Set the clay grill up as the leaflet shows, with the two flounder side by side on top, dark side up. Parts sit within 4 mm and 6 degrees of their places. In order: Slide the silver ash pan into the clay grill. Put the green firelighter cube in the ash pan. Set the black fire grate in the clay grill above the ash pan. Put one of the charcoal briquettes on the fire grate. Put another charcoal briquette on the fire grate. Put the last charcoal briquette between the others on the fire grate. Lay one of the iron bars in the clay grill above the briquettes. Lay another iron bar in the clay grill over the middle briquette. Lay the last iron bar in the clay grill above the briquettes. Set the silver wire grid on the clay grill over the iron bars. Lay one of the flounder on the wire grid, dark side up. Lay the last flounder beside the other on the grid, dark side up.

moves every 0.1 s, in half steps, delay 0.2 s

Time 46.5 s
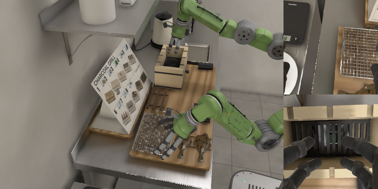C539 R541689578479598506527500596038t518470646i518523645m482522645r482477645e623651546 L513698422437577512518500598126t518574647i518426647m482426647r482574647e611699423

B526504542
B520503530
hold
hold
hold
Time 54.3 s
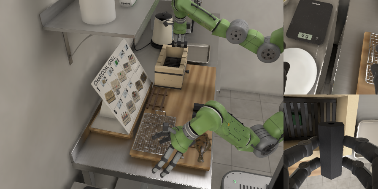C539 R552687592507597521522478595029t518479647i518524646m482523646r482478646e613650548 L509698403436577504506500600126t518574647i518426647m482426647r482574647e606699416

hold
hold
hold
hold
hold
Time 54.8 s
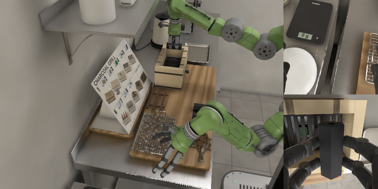C539 R544690592504598517524482595029t518479647i518524646m482523646r482478646e609649549 L509698403436577504506500600126t518574647i518426647m482426647r482574647e606699416

R504500500
R504500500
hold
hold
R502512498498500500500e498514504
R502528500
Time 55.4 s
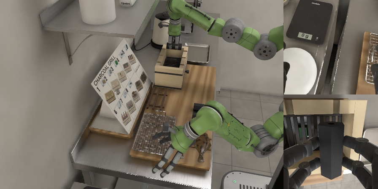C539 R544690592504598518524482595029t518479647i518524646m482523646r482478646e609650549 L509698403436577504506500600126t518574647i518426647m482426647r482574647e606699416

R504546500
R502552500500498502500
R504552498
R504540500
R504530500
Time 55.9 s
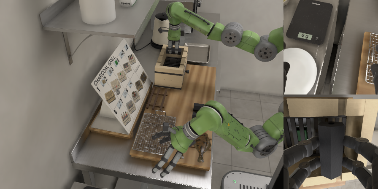C539 R544699592504599516523483596029t518479647i518524646m482523646r482478646e610656549 L509698403436577504506500600126t518574647i518426647m482426647r482574647e606700416

R502520500t500510496i500486495m500485495r500514495
R502510498t500504499i500495499m500495499r500505499
Rt500499500i500501500m500501500r500499500
Rt500499500i500501500m500501500r500499500
Rt500498500i500501500m500501500r500498500
